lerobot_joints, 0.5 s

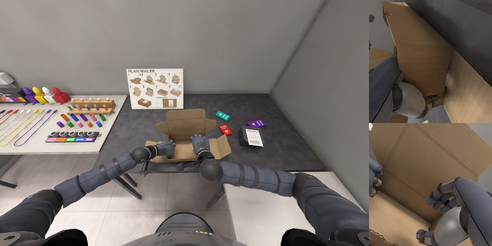R joints 35 34 -78 125 -17 -81 76, 459 -51 123, 41 5 -91, 90 12 41, 45, tips 15 17 124, 21 77 125, 4 77 125, -12 76 122, -28 79 109. L joints 25 41 -59 102 36 -24 -59, 519 90 28, 77 -4 -63, 9 99 5, 0, tips 11 -37 124, 21 -49 125, 5 -49 124, -12 -47 121, -27 -49 110. Torso joints 812. Base. Head 0 48. Camera 126 -1 672, 67 0 -74, 0 -100 0
{"right_j1.pos": 35.4, "right_j2.pos": 34.0, "right_j3.pos": -77.8, "right_j4.pos": 125.3, "right_j5.pos": -17.1, "right_j6.pos": -81.3, "right_j7.pos": 76.2, "right_grip.pos": 47, "right_thumb_x.pos": 15.0, "right_thumb_y.pos": 17.4, "right_thumb_z.pos": 124.2, "right_index_x.pos": 21.0, "right_index_y.pos": 77.0, "right_index_z.pos": 125.3, "right_middle_x.pos": 3.9, "right_middle_y.pos": 77.3, "right_middle_z.pos": 125.4, "right_ring_x.pos": -12.2, "right_ring_y.pos": 76.1, "right_ring_z.pos": 122.1, "right_little_x.pos": -27.7, "right_little_y.pos": 78.9, "right_little_z.pos": 109.3, "left_j1.pos": 24.7, "left_j2.pos": 41.0, "left_j3.pos": -59.4, "left_j4.pos": 101.8, "left_j5.pos": 35.8, "left_j6.pos": -23.8, "left_j7.pos": -58.5, "left_grip.pos": 0, "left_thumb_x.pos": 10.8, "left_thumb_y.pos": -36.6, "left_thumb_z.pos": 124.0, "left_index_x.pos": 21.0, "left_index_y.pos": -49.3, "left_index_z.pos": 125.3, "left_middle_x.pos": 5.5, "left_middle_y.pos": -48.5, "left_middle_z.pos": 124.3, "left_ring_x.pos": -12.2, "left_ring_y.pos": -46.8, "left_ring_z.pos": 120.6, "left_little_x.pos": -27.5, "left_little_y.pos": -49.1, "left_little_z.pos": 109.6, "t1.pos": 812.0, "forward.pos": 0.0, "left.pos": 0.0, "turn_left.pos": 0.0, "pan.pos": -0.1, "tilt.pos": 48.0}

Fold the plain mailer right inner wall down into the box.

{"right_j1.pos": 30.9, "right_j2.pos": 27.4, "right_j3.pos": -85.3, "right_j4.pos": 121.2, "right_j5.pos": -31.5, "right_j6.pos": -81.7, "right_j7.pos": 80.1, "right_grip.pos": 52, "right_thumb_x.pos": 15.1, "right_thumb_y.pos": 14.7, "right_thumb_z.pos": 124.1, "right_index_x.pos": 21.0, "right_index_y.pos": 79.3, "right_index_z.pos": 125.1, "right_middle_x.pos": 4.0, "right_middle_y.pos": 79.5, "right_middle_z.pos": 125.3, "right_ring_x.pos": -12.2, "right_ring_y.pos": 80.3, "right_ring_z.pos": 121.1, "right_little_x.pos": -27.7, "right_little_y.pos": 81.0, "right_little_z.pos": 109.1, "left_j1.pos": 25.4, "left_j2.pos": 41.1, "left_j3.pos": -61.2, "left_j4.pos": 99.7, "left_j5.pos": 37.3, "left_j6.pos": -21.8, "left_j7.pos": -60.1, "left_grip.pos": 0, "left_thumb_x.pos": 17.8, "left_thumb_y.pos": -71.4, "left_thumb_z.pos": 107.2, "left_index_x.pos": 18.7, "left_index_y.pos": -29.7, "left_index_z.pos": 115.5, "left_middle_x.pos": 5.0, "left_middle_y.pos": -41.9, "left_middle_z.pos": 120.1, "left_ring_x.pos": -11.1, "left_ring_y.pos": -43.7, "left_ring_z.pos": 119.8, "left_little_x.pos": -27.4, "left_little_y.pos": -49.1, "left_little_z.pos": 109.6, "t1.pos": 811.3, "forward.pos": 0.0, "left.pos": 0.0, "turn_left.pos": 0.0, "pan.pos": -0.1, "tilt.pos": 48.0}
